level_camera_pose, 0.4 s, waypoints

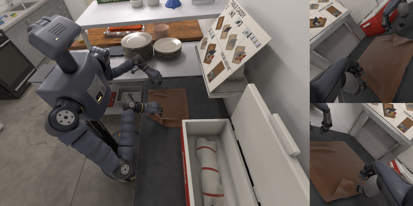R -64 769 530, 23 97 7, 92 -24 32, 20, tips 15 29 124, 21 64 125, 4 64 125, -13 64 122, -27 66 110. L -60 768 790, 21 97 -12, -83 24 50, 19, tips 15 -30 124, 21 -64 125, 4 -64 125, -13 -64 121, -28 -66 109. Base. Camera 848, -7 78 62, 100 9 0
R484692383523597507592476532020t500500500i500500500m500500500r500500500l500500500 L485692447521597488417524550019t500500500i500500500m500500500r500500500l500500500 B500500500

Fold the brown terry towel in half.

R487691382520598506593479531034t500491500i500509500m500509500r500510500l500510500 L488691446518598490414521546034t500509500i500490500m500491500r500490500l500490500
